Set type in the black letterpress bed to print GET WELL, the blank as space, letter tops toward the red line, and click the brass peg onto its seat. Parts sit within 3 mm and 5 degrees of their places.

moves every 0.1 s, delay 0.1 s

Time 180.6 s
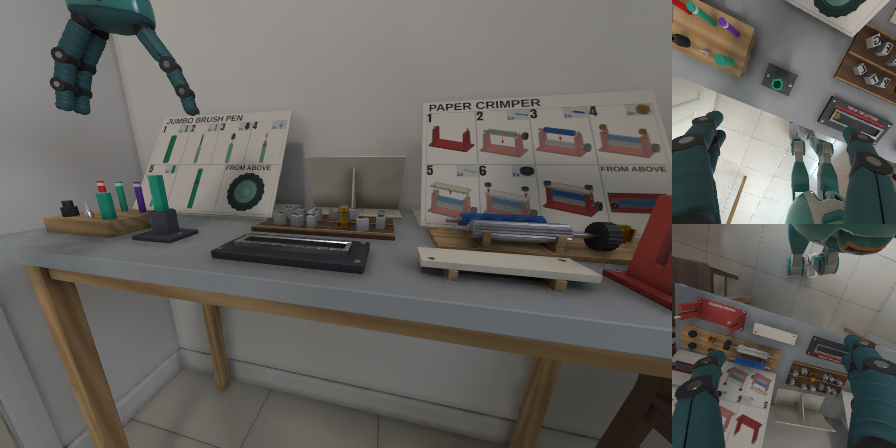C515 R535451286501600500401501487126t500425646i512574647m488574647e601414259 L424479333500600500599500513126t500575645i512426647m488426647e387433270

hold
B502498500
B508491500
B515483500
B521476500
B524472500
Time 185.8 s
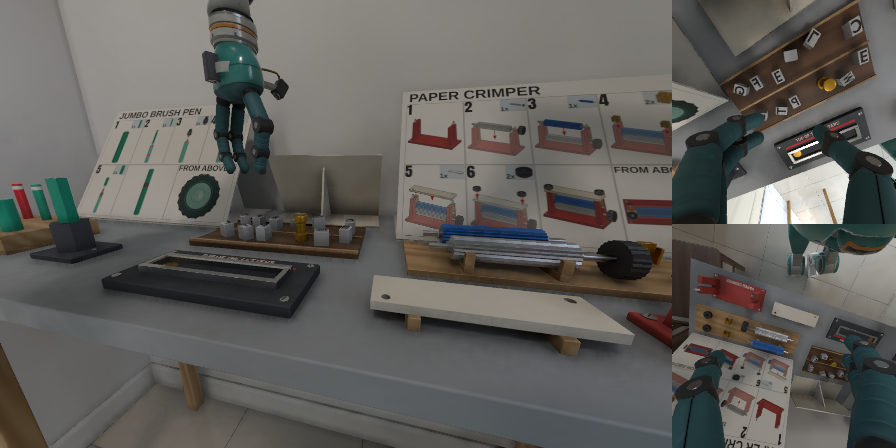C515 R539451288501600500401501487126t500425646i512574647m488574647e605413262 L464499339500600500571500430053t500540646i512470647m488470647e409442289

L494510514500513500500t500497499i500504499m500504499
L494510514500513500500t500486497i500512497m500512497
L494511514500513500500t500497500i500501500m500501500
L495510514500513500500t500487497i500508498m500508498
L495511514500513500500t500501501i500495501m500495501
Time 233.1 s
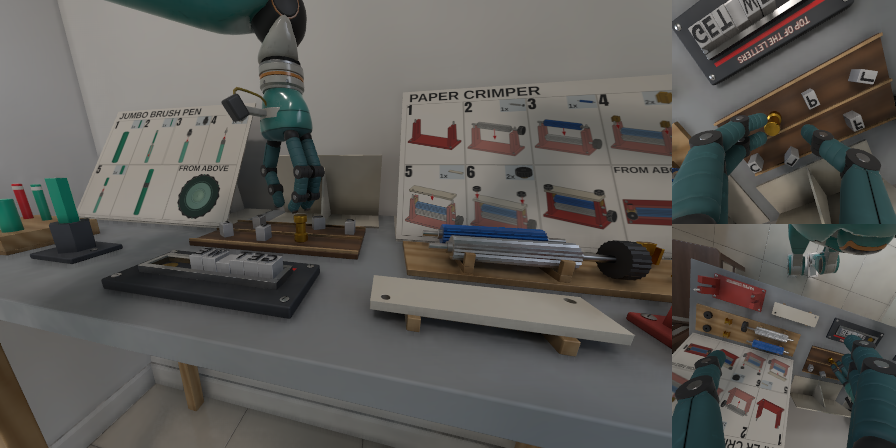C515 R539451288501600500401501487126t500425646i512574647m488574647e605413262 L484512340501600500415501553037t500528646i512474647m488473646e423451296

L518501528501459501500
L515500523501467501500
L510504515501477500500
L505507508501487500500
L502509504
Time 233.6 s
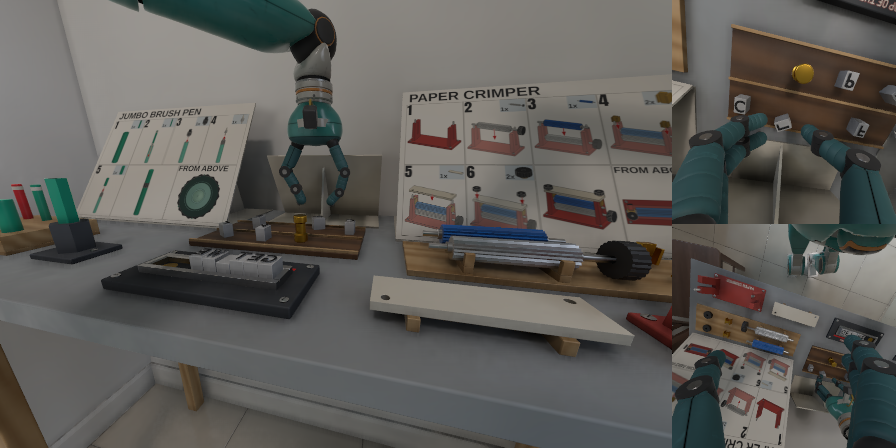C515 R539451288501600500401501487126t500425646i512574647m488574647e605413262 L490514350500600501400500503037t500528646i512474647m488473646e435452298

L501507501
L500504500500500500500
hold
hold
hold
L500505500t500491500i500508500m500508500
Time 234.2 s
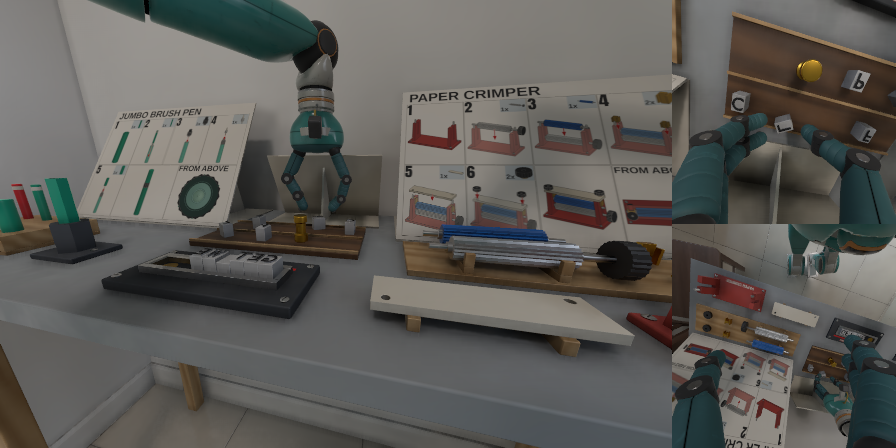C515 R539451288501600500401501487126t500425646i512574647m488574647e605413262 L491516350500600501400500500037t500528646i512474647m488473646e437454299

L499510500t500488500i500512500m500511500
L499514500t500489500i500511500m500511500
L500515500t500496498i500503499m500503499
L501511500t500498500i500503500m500502500
L500506500t500497500
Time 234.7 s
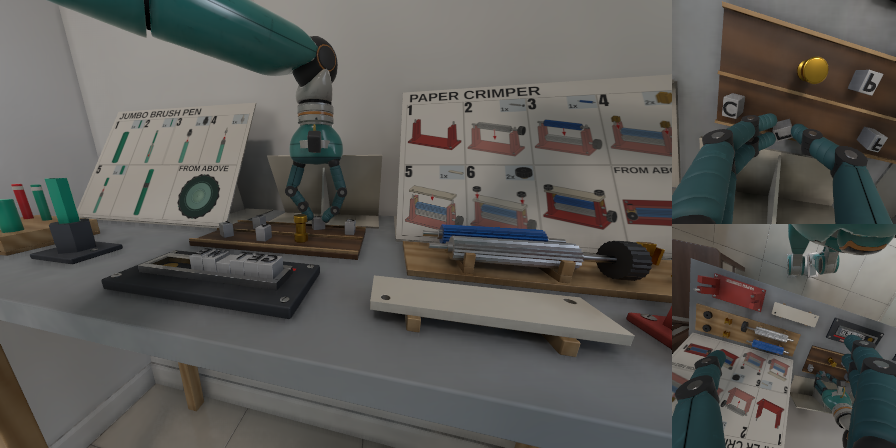C515 R539451288501600500401501487126t500425646i512574647m488574647e605413262 L491521351500600501400500500016t500517645i512485646m488483646e436457299

L500503500t500493498i500504499m500505499
Lt500492497i500505498m500507498
Lt500492497m500508497
Lt500492497i500504499m500509497
L500497500
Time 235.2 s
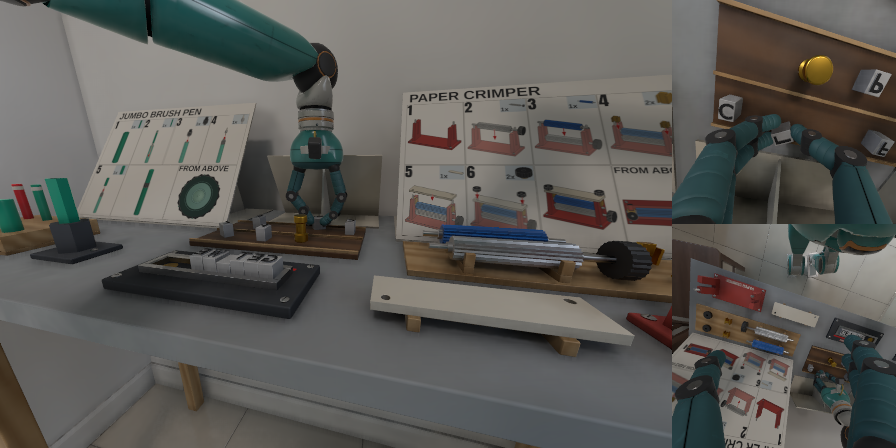C515 R539451288501600500401501487126t500425646i512574647m488574647e605413262 L491523351500600501400500500012t500515645i512490645m488482647e436458299

L500492500
L500483500500501500500
L498476498500504500500e498485498
L493476492500512500500e488483496
L487480484499522500500e477486495
